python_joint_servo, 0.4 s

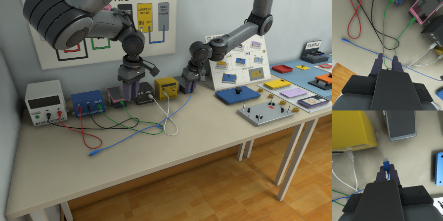R joints 5 31 -78 109 28 -83 77, 234 -94 72, 23 -11 -97, -43 -90 0, 15. L joints 27 54 -67 122 -71 -53 146, 289 229 151, 17 1 -99, 10 -99 0, 29. Torso joints 621. Base. Camera -297 722 543, 54 -66 -52, -77 -64 1
right.servo_j([0.085, 0.547, -1.364, 1.908, 0.481, -1.440, 1.352])
right.gripper.move(0.015)
left.servo_j([0.464, 0.948, -1.165, 2.134, -1.240, -0.924, 2.541])
left.gripper.move(0.029)
torso.move(0.621)
base.move(0.000, 0.000, 0.000)

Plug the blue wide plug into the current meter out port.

right.servo_j([0.076, 0.407, -1.266, 1.754, 0.427, -1.415, 1.304])
right.gripper.move(0.000)
left.servo_j([0.464, 0.947, -1.166, 2.134, -1.240, -0.926, 2.542])
